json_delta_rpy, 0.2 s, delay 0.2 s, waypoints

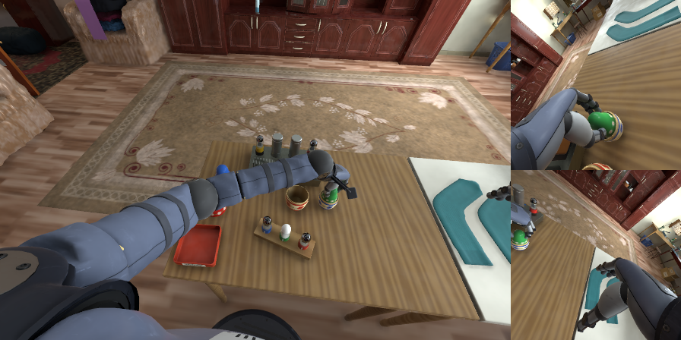R 463 -405 293, 0 0 -100, 100 0 0, 96, tips 15 -12 123, 21 106 124, 4 106 125, -13 107 122, -28 104 102. L 591 -109 85, 2 -2 -100, -77 63 -3, 29, tips 15 -24 124, 23 -67 125, 6 -69 125, -10 -43 56, -22 -42 51. Base. Head 17 50. Camera 124 22 683, 61 19 -77, 29 -96 0

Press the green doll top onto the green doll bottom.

{"right": {"position": {"x": 0.1, "y": 0.6, "z": -0.5}}, "left": {"position": {"x": -0.2, "y": 1.0, "z": -3.6}, "rotation": {"roll": 0.0, "pitch": -0.1, "yaw": 0.2}, "grip": 0.36, "thumb": {"thumb_x": -0.1, "thumb_y": 3.4, "thumb_z": 0.2}, "index": {"index_x": 0.2, "index_y": -3.2, "index_z": 0.1}, "middle": {"middle_x": 0.0, "middle_y": -3.1, "middle_z": 0.0}, "ring": {"ring_x": -0.1, "ring_y": -0.3, "ring_z": -0.1}, "little": {"little_x": 0.4, "little_y": 0.0, "little_z": -0.1}}, "base": {"forward": 0.4, "left": 0.0, "turn_left": 0.0}}
